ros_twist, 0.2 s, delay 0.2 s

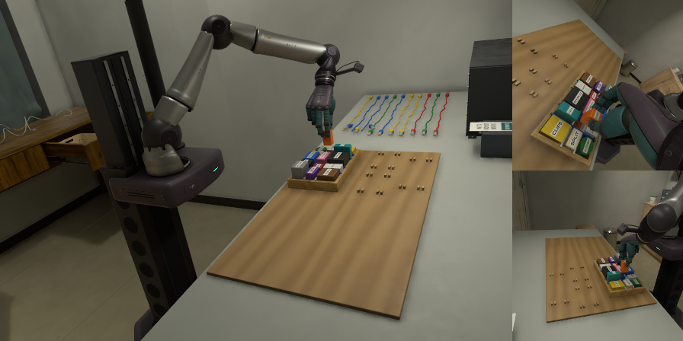R 460 292 904, 0 -3 -100, 5 -100 3, 18, tips 16 33 125, 22 66 127, 3 66 127, -10 40 66, -21 39 60. Base. Camera 861 -785 1300, -49 77 -40, 87 47 -17

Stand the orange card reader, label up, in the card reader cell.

twist: {linear: {x: -0.002, y: 0.000, z: -0.017}, angular: {x: -0.03, y: -0.01, z: 0.01}}
gripper: {position: 0.004}
thumb: {thumb_x: 0.000, thumb_y: 0.000, thumb_z: 0.000}
index: {index_x: 0.000, index_y: 0.000, index_z: 0.000}
middle: {middle_x: 0.000, middle_y: 0.000, middle_z: 0.000}
ring: {ring_x: 0.000, ring_y: 0.000, ring_z: 0.000}
little: {little_x: 0.000, little_y: 0.000, little_z: 0.000}
cmd_vel: {linear: {x: 0.000, y: 0.000}, angular: {z: 0.00}}
